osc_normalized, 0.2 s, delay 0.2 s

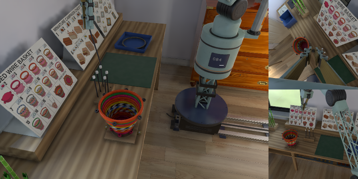R 727 -699 494, 29 4 -95, -65 -72 -23, 13. Base. Camera 1506 -341 859, -74 -15 -66, -20 98 0

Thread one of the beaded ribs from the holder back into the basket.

[0.054, 0.007, -0.239, 0.017, -0.011, 0.019, 1.00, 0.000, 0.000, 0.000]
